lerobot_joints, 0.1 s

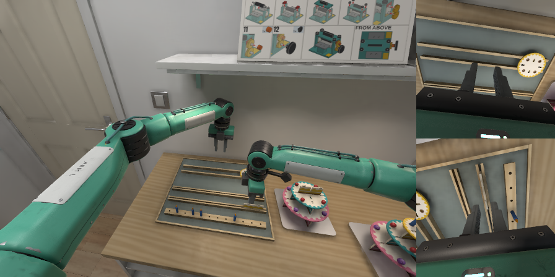R joints 86 31 -94 105 85 -85 -16, 546 -89 88, -1 0 -100, -100 0 1, 20. L joints 90 9 -91 52 91 -89 41, 756 49 147, 0 0 -100, -4 -100 0, 30. Torso joints 661. Base. Camera 146 14 611, 82 13 -55, 15 -99 0
{"right_j1.pos": 86.0, "right_j2.pos": 30.8, "right_j3.pos": -94.4, "right_j4.pos": 104.7, "right_j5.pos": 85.3, "right_j6.pos": -84.7, "right_j7.pos": -15.8, "right_grip.pos": 19, "left_j1.pos": 90.3, "left_j2.pos": 8.5, "left_j3.pos": -91.2, "left_j4.pos": 52.0, "left_j5.pos": 90.9, "left_j6.pos": -89.2, "left_j7.pos": 41.0, "left_grip.pos": 27, "t1.pos": 661.1, "forward.pos": 0.0, "left.pos": 0.0, "turn_left.pos": 0.0}

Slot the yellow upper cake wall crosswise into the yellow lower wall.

{"right_j1.pos": 85.5, "right_j2.pos": 30.8, "right_j3.pos": -94.6, "right_j4.pos": 104.7, "right_j5.pos": 84.6, "right_j6.pos": -84.2, "right_j7.pos": -15.8, "right_grip.pos": 19, "left_j1.pos": 90.3, "left_j2.pos": 8.6, "left_j3.pos": -91.2, "left_j4.pos": 52.1, "left_j5.pos": 90.9, "left_j6.pos": -89.2, "left_j7.pos": 41.1, "left_grip.pos": 27, "t1.pos": 661.3, "forward.pos": 0.1, "left.pos": 0.2, "turn_left.pos": 0.0}
